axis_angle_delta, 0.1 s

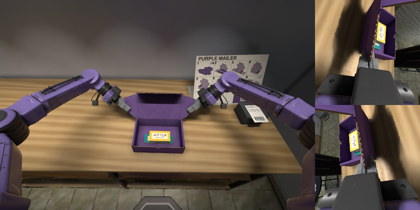R 545 -164 136, -23 73 -65, 93 -3 -37, 6. L 554 152 136, -27 -71 -65, -93 2 37, 6. Base. Head 0 50. Camera 128 0 664, 64 0 -77, 0 -100 0

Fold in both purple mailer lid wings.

right position: -1.0 0.3 0.4; rotation: -0.38 0.04 -0.92 13.0; gripper: 0.0
left position: -1.1 -0.2 0.4; rotation: 0.37 0.00 0.93 13.5; gripper: 0.0
base: 0.0 0.0 0.0
